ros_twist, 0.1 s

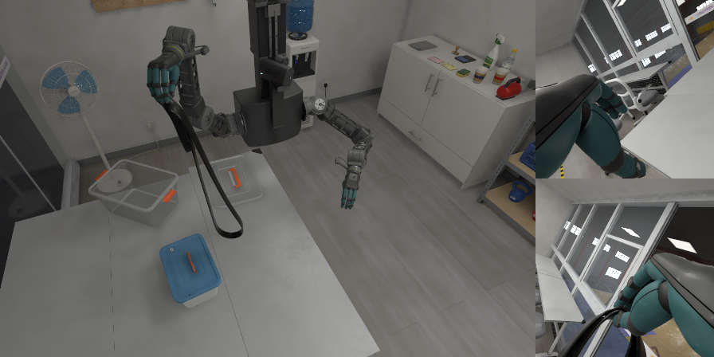R 527 -494 1705, 58 -27 -76, 61 -47 63, 4, tips 16 35 125, 23 55 126, 7 54 126, -12 45 120. L 579 131 1063, 35 -37 -86, -75 45 -50, 72, tips 15 -3 124, 21 -90 126, 4 -90 125, -13 -91 122. Base. Camera 1374 -498 2159, -68 23 -70, 35 94 -3

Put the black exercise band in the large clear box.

right_twist: {linear: {x: 0.000, y: 0.000, z: 0.000}, angular: {x: 0.00, y: 0.00, z: 0.00}}
right_gripper: {position: 0.000}
right_thumb: {thumb_x: 0.000, thumb_y: 0.000, thumb_z: 0.000}
right_index: {index_x: 0.000, index_y: 0.000, index_z: 0.000}
right_middle: {middle_x: 0.000, middle_y: 0.000, middle_z: 0.000}
right_ring: {ring_x: 0.000, ring_y: 0.000, ring_z: 0.000}
left_twist: {linear: {x: 0.000, y: 0.000, z: 0.000}, angular: {x: 0.00, y: 0.00, z: 0.00}}
left_gripper: {position: 0.072}
left_thumb: {thumb_x: 0.000, thumb_y: 0.000, thumb_z: 0.000}
left_index: {index_x: 0.000, index_y: 0.000, index_z: 0.000}
left_middle: {middle_x: 0.000, middle_y: 0.000, middle_z: 0.000}
left_ring: {ring_x: 0.000, ring_y: 0.000, ring_z: 0.000}
cmd_vel: {linear: {x: 0.006, y: -0.052}, angular: {z: -0.64}}
